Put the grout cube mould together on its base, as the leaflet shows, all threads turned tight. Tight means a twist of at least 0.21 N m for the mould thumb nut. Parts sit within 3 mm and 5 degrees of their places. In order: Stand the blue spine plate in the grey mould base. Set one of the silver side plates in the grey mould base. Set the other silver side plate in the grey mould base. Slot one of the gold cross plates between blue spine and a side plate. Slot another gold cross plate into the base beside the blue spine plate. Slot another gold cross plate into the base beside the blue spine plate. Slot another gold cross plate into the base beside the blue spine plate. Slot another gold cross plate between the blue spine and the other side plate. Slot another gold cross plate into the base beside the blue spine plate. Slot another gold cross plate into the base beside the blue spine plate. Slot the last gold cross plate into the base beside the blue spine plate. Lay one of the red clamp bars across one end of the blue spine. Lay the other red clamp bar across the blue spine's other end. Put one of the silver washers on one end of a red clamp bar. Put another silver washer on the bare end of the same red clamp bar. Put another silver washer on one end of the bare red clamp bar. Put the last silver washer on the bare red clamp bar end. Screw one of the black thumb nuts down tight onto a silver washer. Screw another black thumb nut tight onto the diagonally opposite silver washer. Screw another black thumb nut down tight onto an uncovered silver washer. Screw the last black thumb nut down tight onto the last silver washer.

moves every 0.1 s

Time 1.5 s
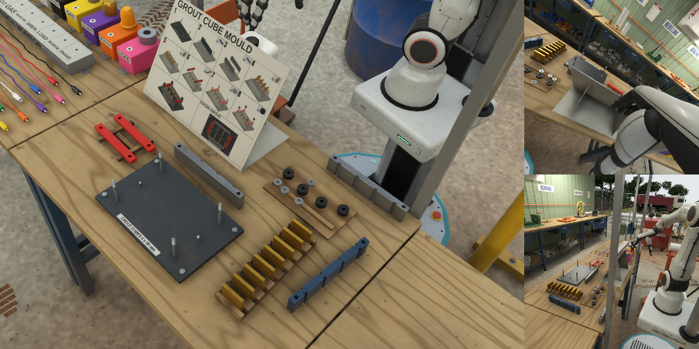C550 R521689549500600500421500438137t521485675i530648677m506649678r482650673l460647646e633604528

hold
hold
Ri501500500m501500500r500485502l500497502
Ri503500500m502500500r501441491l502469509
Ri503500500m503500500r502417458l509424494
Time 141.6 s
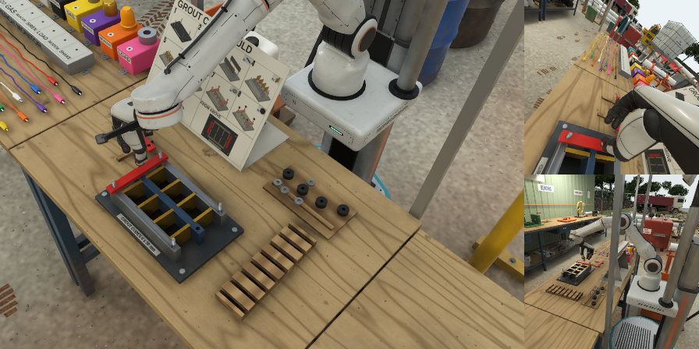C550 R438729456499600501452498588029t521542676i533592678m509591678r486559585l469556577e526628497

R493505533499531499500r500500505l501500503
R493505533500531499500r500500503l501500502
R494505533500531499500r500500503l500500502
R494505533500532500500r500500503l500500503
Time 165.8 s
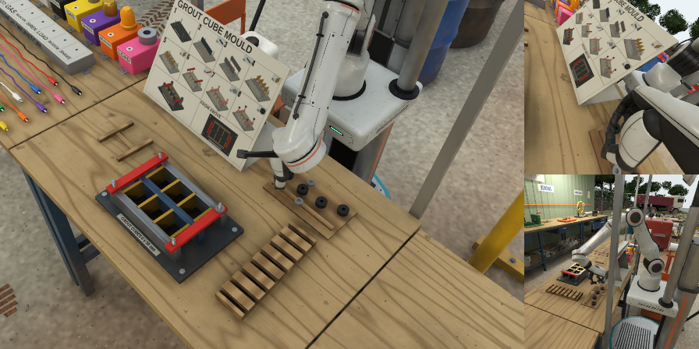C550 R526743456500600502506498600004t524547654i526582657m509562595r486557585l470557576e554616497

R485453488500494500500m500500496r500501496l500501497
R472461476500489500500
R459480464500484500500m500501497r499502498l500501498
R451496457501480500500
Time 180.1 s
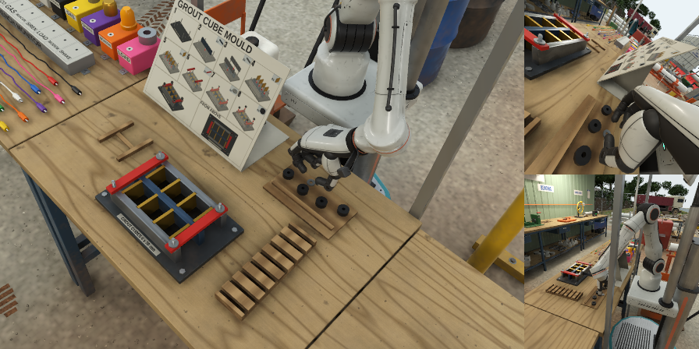C550 R547750458497600501427497569017t524540655i525594657m509562605r486557594l470555584e572610507

hold
hold
hold
hold
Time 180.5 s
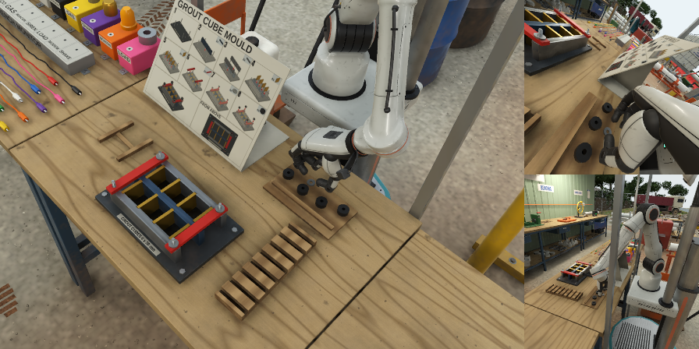C550 R548751458499600501428498569017t524540655i525594657m509562605r486557594l470555584e571610507

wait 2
R499499501
hold
R499500501
R499500501
hold
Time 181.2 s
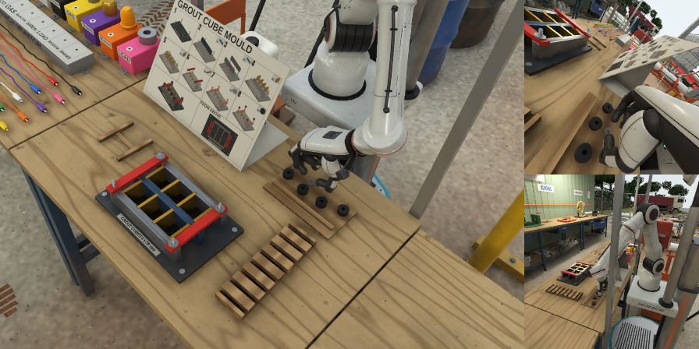C550 R547751458499600501428499569017t524540655i525594657m509562605r486557594l470555584e571610507

R499500501500501500500
R499502502500503500500
R499506502500504500500
R500510502500504500500
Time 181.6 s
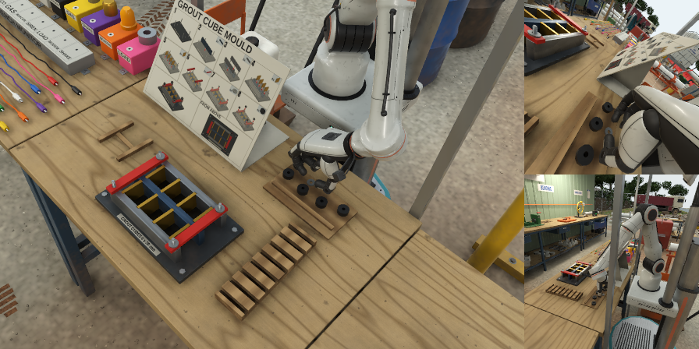C550 R547753459499600501431498572017t524540655i525594657m509562605r486557594l470555584e571610505

R500510502500503500500
R499508501
R499506501
hold
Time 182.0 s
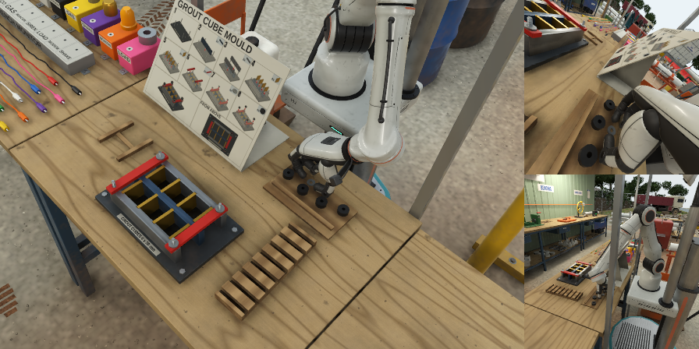C550 R547756459499600501432498573016t524540655i525593656m509562605r486557594l470555584e571612502

hold
Rt500505500i500496500
R500501501500500500500
Ri500496500
Ri500496501
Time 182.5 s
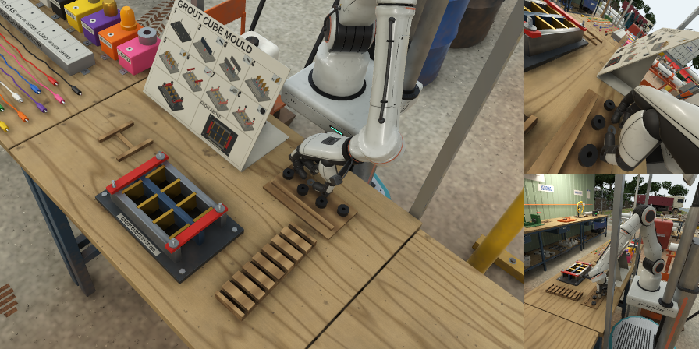C550 R547756459498600501432498574011t524544654i525590656m509562605r486557594l470555584e571612502

Rt500501500i500496501
Rt500502500i501496501
Rt500503500i501496500
Rt500503500i501496500
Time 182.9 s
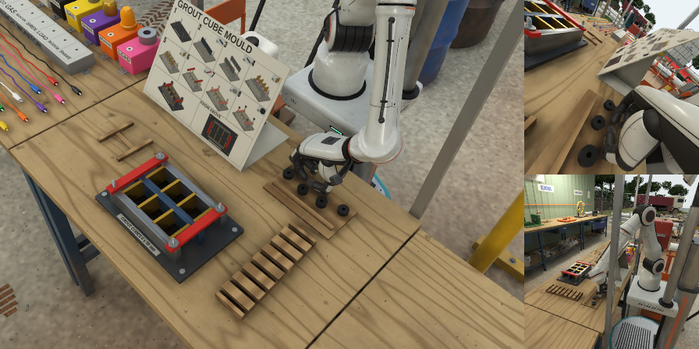C550 R547756459498600501432498574006t525546654i526586656m509562605r486557594l470555584e571612502

Rt500503500i500496500
Rt500503500i500496501
Rt500499500i499500500
Rt500502499i500498499m500500497r500500497l500501498
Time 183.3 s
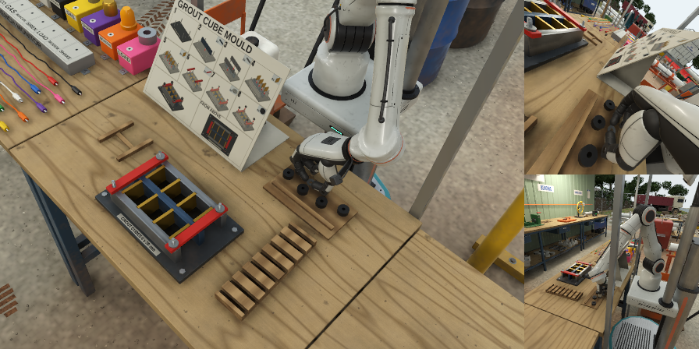C550 R547756459498600501432498574004t524547655i526583656m509562605r486557594l470555584e571612502

R500502501t500503498i500497498m500500495r500500496l501501496
Rt501504499r500500496
R500498501m500500495r500500496l501501496
R500493501m500500496r500500496l501501497
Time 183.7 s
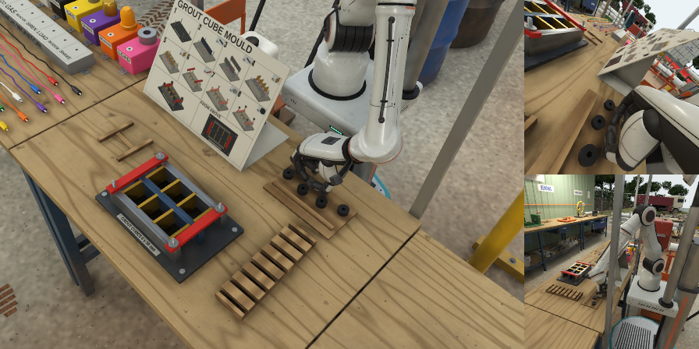C550 R547755459499600501432498574004t525548655i525584656m509562598r486557588l470557579e571612502

R499484501m500500496r500500496l500501497
R499472501t500504498i501496499m500500496r500501496l500501497
R487468500m500500496r500501496l500501497
R467470496m500500496r499501496l500501497
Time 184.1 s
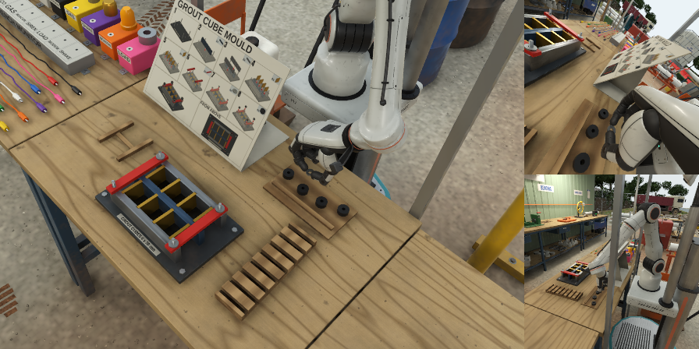C550 R543744458499600501432498573004t524548655i526583656m509562593r486558583l470558575e570609510

R449478493500499500500
R441488492m500502498r499502498l500501498
R437493491500499501500
R437494491
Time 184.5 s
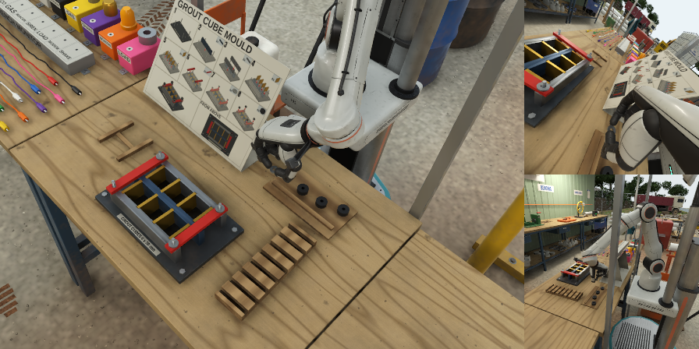C550 R522739454500600501431499572005t524548655i526583656m509564591r486559581l469559573e563609511

R436494491
R436494491500499502500
R435494492
R437494492499499502500
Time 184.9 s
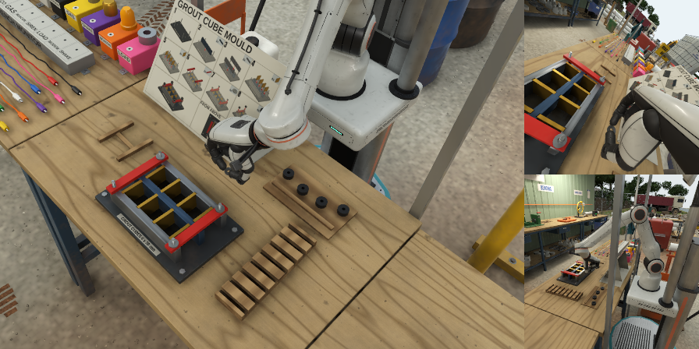C550 R491736448500600502430499572005t524548655i526583656m509564591r486560581l469559573e554612505

R438494492499498502500
R437494491
R436494491
R436494492500499502500
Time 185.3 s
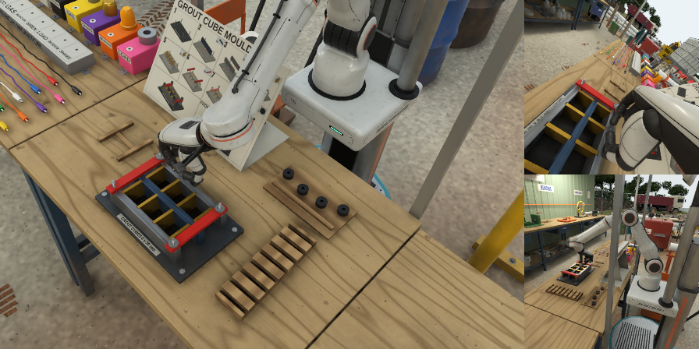C550 R464733443500600502429499571005t524548655i526583656m509564591r486560581l469559573e542619499

R437494492
R437494492499499502500
R439494492499498501500
R444495493
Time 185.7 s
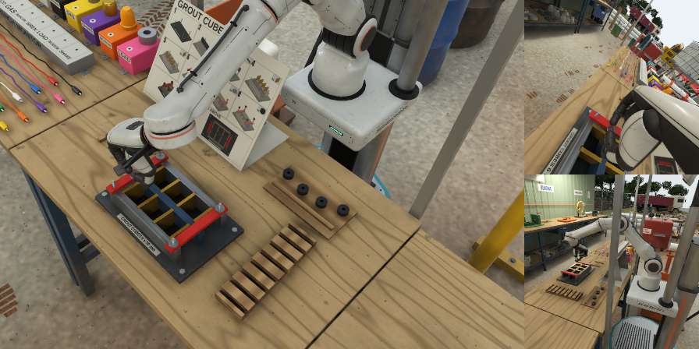C550 R438731438501600502428499569005t524548655i526583656m509564591r486560581l469559573e529629492

R457499495499499502500
R475506497
R489508499
R496504499
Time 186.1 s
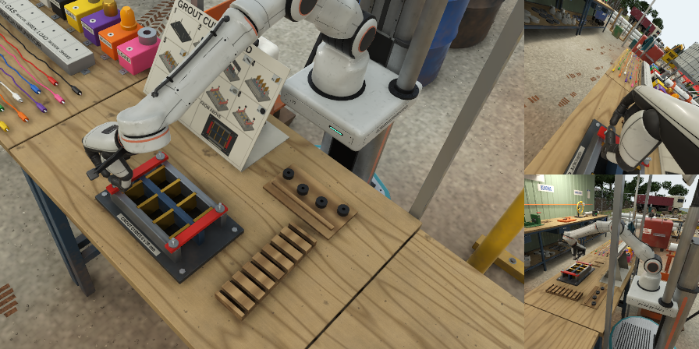C550 R428733436500600501427499569005t524548655i526583656m509564591r486560581l469559573e522637489

R499500500
hold
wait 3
R501499501
hold
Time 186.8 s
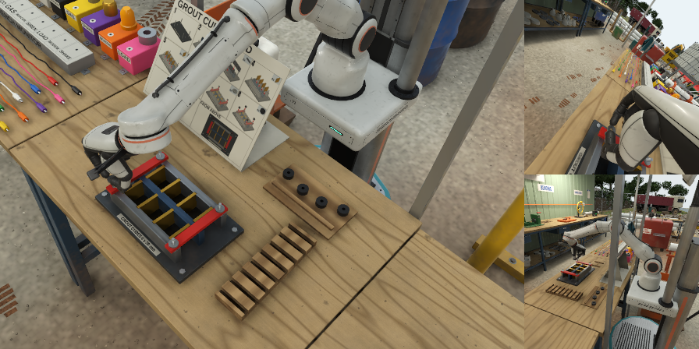C550 R428733436499600501427499569005t524548655i526583656m509564591r486560581l469559573e522637489

R501499501
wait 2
R501500501499500501500
R502502500498500503500
R502505500
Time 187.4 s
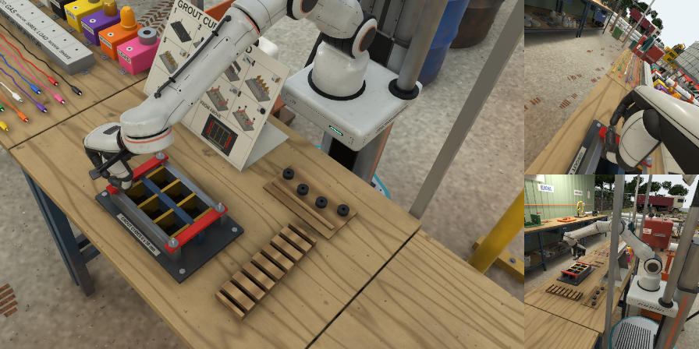C550 R428734436497600499427498569005t524548655i526583656m509564591r486560581l469559573e523636490

R501507501
R500510501
R500511501
R501507501
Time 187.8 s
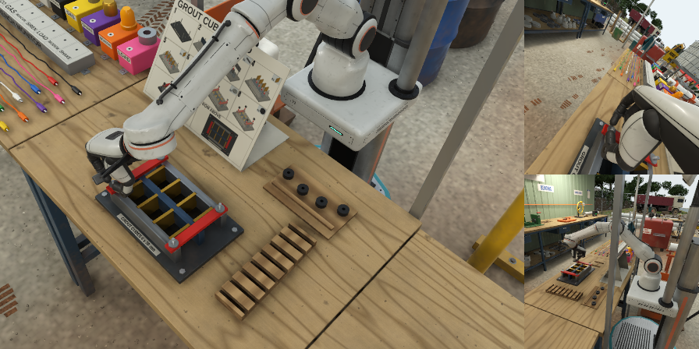C550 R428738435497600499427498569005t524548655i526583657m509564591r486560581l469559573e522637489

hold
hold
hold
Rt500503499r500501499
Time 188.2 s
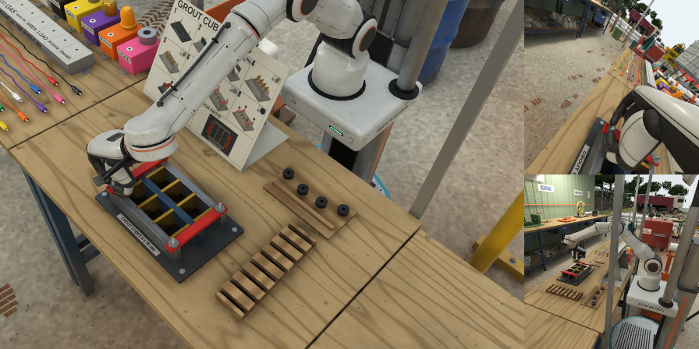C550 R428739436497600499427498569005t524548655i526583657m509564591r486560581l469559573e522637489

R500500501t500501500i500499500r500501500
R500499501t500499500i500501500r500499500
R500497501t500498500i500502500r500499500
R501491501t500497500i500503500
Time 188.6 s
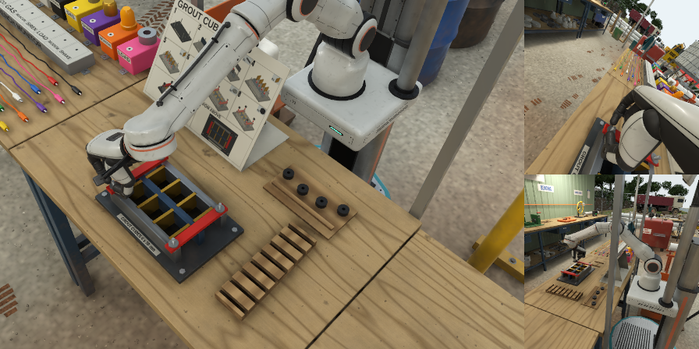C550 R428738436497600499427498569007t524546655i526585657m509564591r486559581l469559573e522637489

R501485501t500493500i499508500m500498506r500499503l501497503
R501483501i498508500m500500508r500498509l500498504
R500485501m500500509l501498508
R500491501m500500508r500500504l501499506
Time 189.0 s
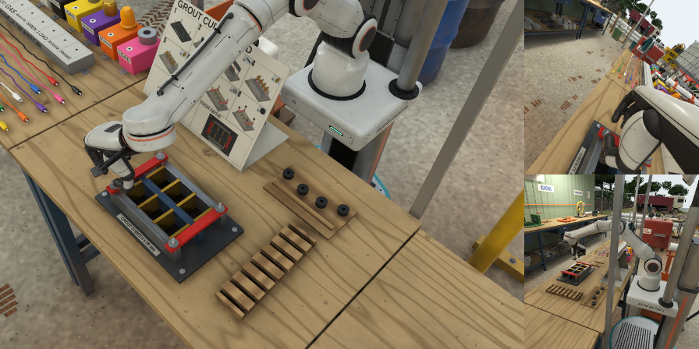C550 R428732436496600499427498569017t524540655i524593657m509563600r486557589l469556579e523635490

Rm500499506r500500503l500500504
Rm500500503r500500503l500500503
Rm500500502r500500503
Rr500500502
Rt500496505i500504506m499500506
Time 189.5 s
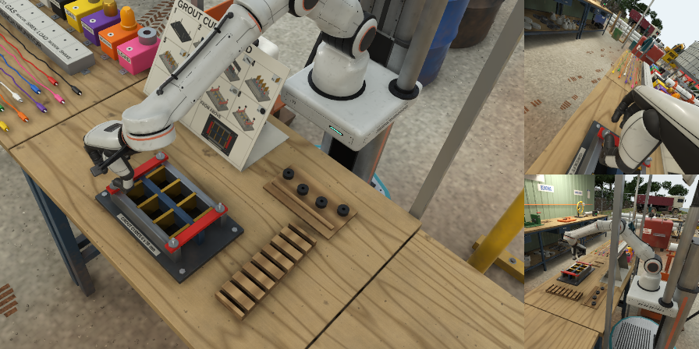C550 R428732436497600499427498569017t524540655i524593657m509562605r486557592l469556583e523635490

Rt500482517i499522518m498502527r500500501
Rt501462522i501540521m497530559
Rt501456514i508541512m498577563l501499501
Rt498466503i506527501m501573539
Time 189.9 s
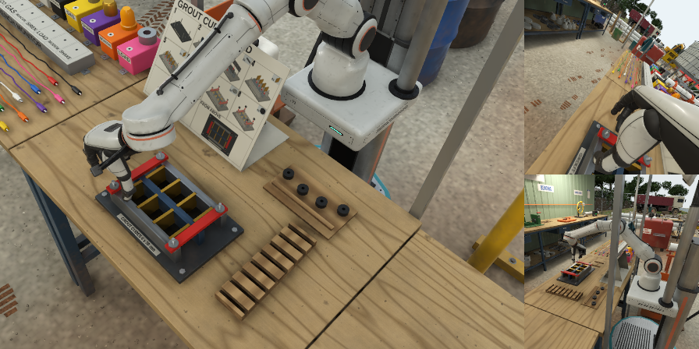C550 R428732436497600499427498569092t525502678i526635679m506595668r486557593l470556584e523635490

Rt497484498i508513498m503546510
Rt497493498m503521500
hold
hold
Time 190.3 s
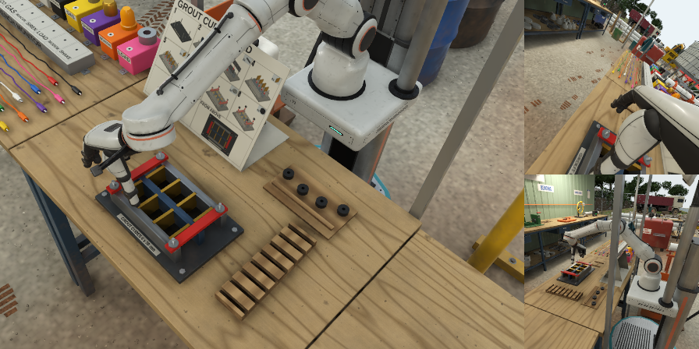C550 R428732436497600499427498569137t521485675i534648677m509648678r486557593l470555585e523635490

hold
R501488501t500508502i500497501m500498500
R504477501t500513502i500492501m500492500
R518469504500499500500t500515501i500488501m500489500
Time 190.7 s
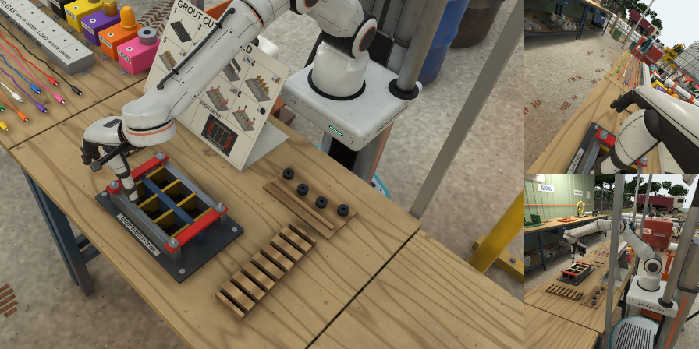C550 R428727436496600499427498569132t521492677i534644678m509646678r486557593l470555585e524633491

R534471508t500511500i500490500m500489500
R551480512500498499500t500509500i500491500m500488500
R561493515500497499500t500511500i500490500m500488500
R565499515501497499500t500511500i500490500m500488500
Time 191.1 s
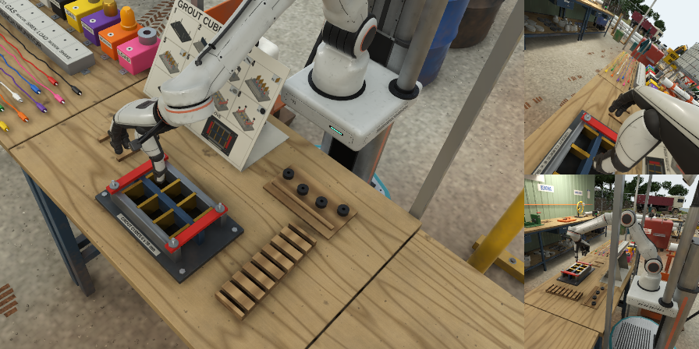C550 R448719441496600498425498566102t521507677i534629679m509630678r486557593l470555585e538619501

R567500515501497499500t500510500i500491500m500488500
R566500515501497498500t500509500i500490500m500488500
R567500516501497498500t500508500i500490500m500488500
R567500515501497498500t500508500i500490500m500488500
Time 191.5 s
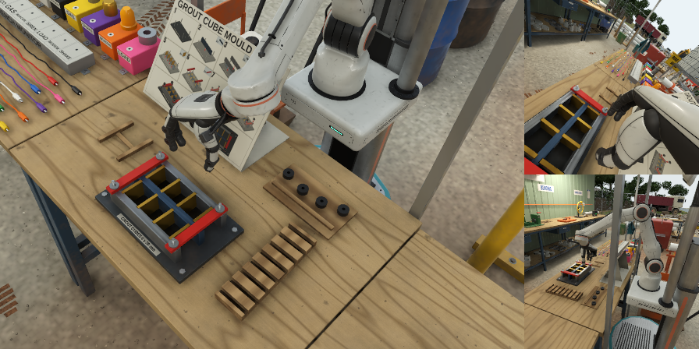C550 R477719448496600499422498562075t521519677i534616679m509614678r486557593l470555585e554609513

R567500515501497498500t500508500i500489500m500488500
R566499515501497497500t500509500i500487500m500488500
R565499515501497497500t500509500i500487500m500494500
R565500515501497497500t500510500i500493500m500495500
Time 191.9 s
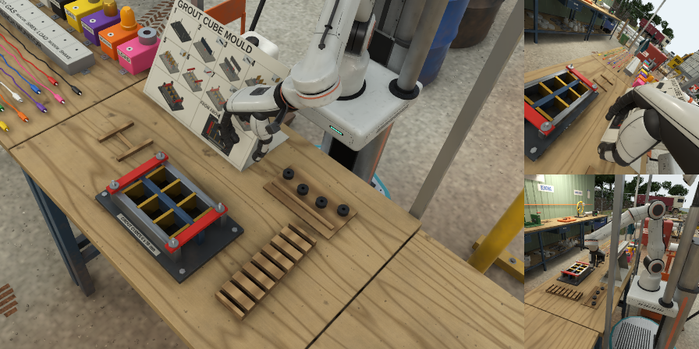C550 R506719455497600499419498559049t521530677i534601679m509600678r486557593l470555585e565604526

R566503515501497497500t500502499i500497499m500497499
R559514513t501511497i499493498m500492498r500500497l500501498
R547528510501498498500t500501500i500498500m500499500r500500501l500501500
R527543506t500508499i500496500m500498500r500500499l500500499
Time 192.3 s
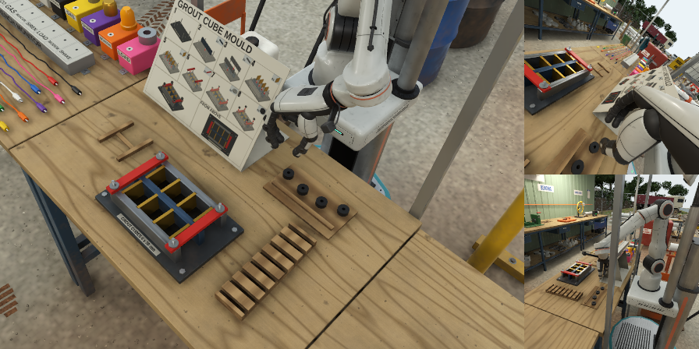C550 R531725462497600500417498555034t522539675i533594677m509594677r486557592l470556583e569603533

R509551502t499497501i500503501m500503501r500500502l500499501
R500543500
R499527500i500503500
R500512501
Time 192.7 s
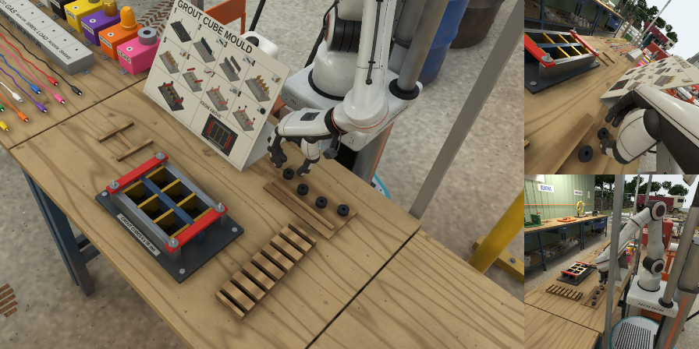C550 R533743462499600501417498555039t521537676i533596678m509596678r486557594l470555584e568605520

hold
R500499501
hold
R499501501
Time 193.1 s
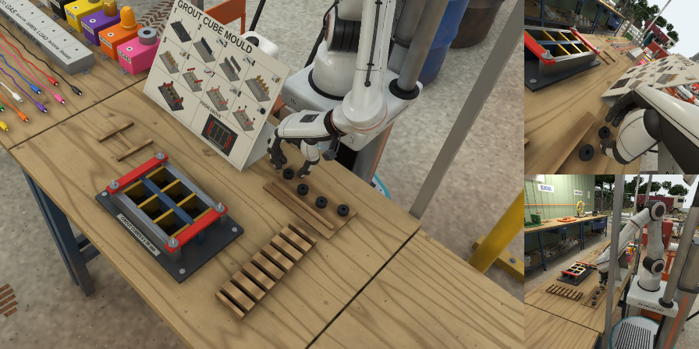C550 R534744462499600500417499555039t521536676i533597678m509597678r486557594l470555584e568606520

R499505501
R498510501500500499500
R499512501
R499510501500500500500
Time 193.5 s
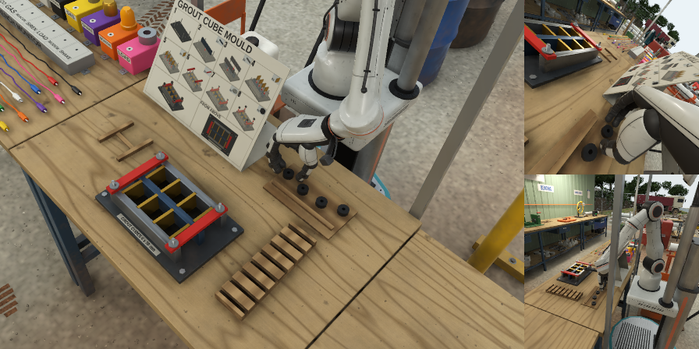C550 R533748463500600500417500555039t521536676i533597678m509597678r486557594l470555584e568606517

R500505501
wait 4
R499500501
hold
R499500501
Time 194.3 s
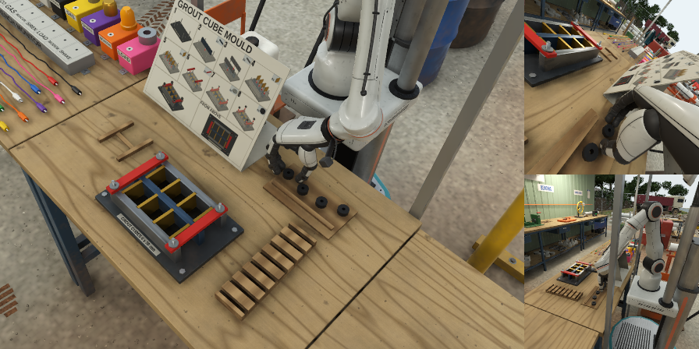C550 R533749463500600500417500555039t521536676i533597678m509597678r486557594l470555584e568607515

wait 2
Rt500505500i500495500m500495500
hold
Rt500505500i500495500m500495500
Rt500504500i500495500m500495500
